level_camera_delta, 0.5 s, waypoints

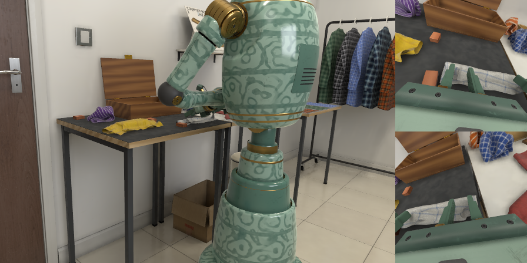R 83 245 1580, -71 47 52, 63 9 77, 30. L -27 244 1450, -63 47 62, 70 -1 72, 30. Base. Camera 1094, 1 22 98, 100 -4 0

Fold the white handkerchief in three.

R496491504493500492514 L496491504492500492514 B500500500
